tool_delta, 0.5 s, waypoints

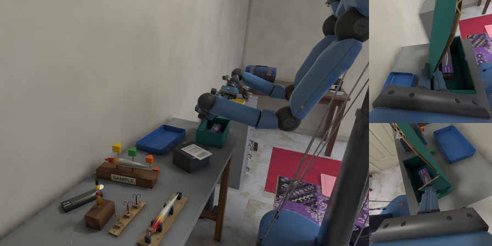R 226 411 1277, -43 70 -57, -80 0 60, 0. L 122 415 1126, 9 56 82, 84 40 -37, 9. Base. Camera 1402, 1 38 93, 100 -4 0

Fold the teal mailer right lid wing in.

R477480517500500500500 L495525505524500531498 B500500500
